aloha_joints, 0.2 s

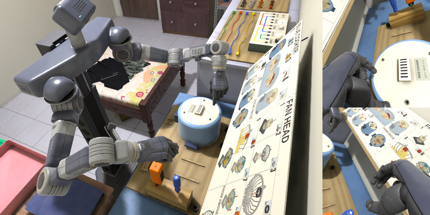R joints 62 74 -49 90 95 -77 -23, 535 -252 353, 24 25 -94, 66 66 35, 30, tips 15 24 125, 24 70 125, 6 69 125, -10 40 66, -22 39 60. L joints 35 70 -45 64 80 -96 -41, 571 198 231, -12 -4 -99, -45 89 2, 43, tips 15 -6 125, 15 -85 126, 6 -44 75, -10 -40 66, -21 -39 59. Torso joints 591. Base. Camera 758 -603 1003, -37 60 -71, 90 42 -10
[0.606, 1.216, -0.793, 1.117, 1.400, -1.671, -0.712, 0.45, 0.015, -0.006, 0.125, 0.015, -0.085, 0.126, 0.006, -0.044, 0.075, -0.010, -0.040, 0.066, -0.021, -0.039, 0.059, 1.080, 1.288, -0.863, 1.579, 1.659, -1.337, -0.406, 0.32, 0.015, 0.024, 0.125, 0.024, 0.070, 0.125, 0.006, 0.069, 0.125, -0.010, 0.040, 0.066, -0.022, 0.039, 0.060, 0.591, 0.000, 0.000, 0.000]

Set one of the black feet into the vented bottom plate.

[0.647, 1.180, -0.820, 1.090, 1.296, -1.519, -0.575, 0.33, 0.015, -0.015, 0.125, 0.015, -0.079, 0.126, 0.006, -0.044, 0.075, -0.010, -0.041, 0.066, -0.021, -0.039, 0.059, 1.079, 1.288, -0.864, 1.578, 1.659, -1.336, -0.407, 0.32, 0.015, 0.024, 0.125, 0.024, 0.070, 0.125, 0.006, 0.069, 0.125, -0.010, 0.040, 0.066, -0.021, 0.039, 0.060, 0.591, 0.000, 0.000, 0.000]
